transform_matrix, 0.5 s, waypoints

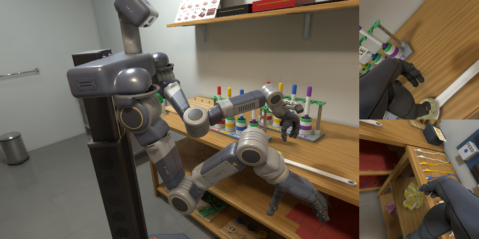R 481 -322 130, 0 0 -100, 100 0 0, 96, tips 15 -12 123, 21 106 124, 4 106 125, -13 107 122, -28 104 102. L 619 107 134, -1 0 -100, -82 -58 0, 38, tips 15 -20 124, 24 -74 125, 6 -73 126, -10 -40 66, -21 -39 60. Base. Camera 259 -825 602, -10 93 -36, 99 7 -9
right matrix: 0.000 1.000 -0.002 0.481 1.000 0.000 0.002 -0.322 0.002 -0.002 -1.000 0.130; gripper: 0.096; thumb: 0.015 -0.012 0.123; index: 0.021 0.106 0.124; middle: 0.004 0.106 0.125; ring: -0.013 0.107 0.122; little: -0.028 0.104 0.102
left matrix: 0.577 -0.817 -0.008 0.619 -0.817 -0.577 0.004 0.107 -0.008 0.004 -1.000 0.134; gripper: 0.038; thumb: 0.015 -0.020 0.124; index: 0.024 -0.074 0.125; middle: 0.006 -0.073 0.126; ring: -0.010 -0.040 0.066; little: -0.021 -0.039 0.060
base: 0.000 0.000 0.000

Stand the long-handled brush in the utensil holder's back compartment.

right matrix: 0.000 1.000 -0.003 0.481 1.000 0.000 0.001 -0.321 0.001 -0.003 -1.000 0.130
left matrix: 0.728 -0.686 -0.004 0.633 -0.686 -0.728 -0.004 0.104 0.000 0.006 -1.000 0.053; little: -0.021 -0.039 0.059
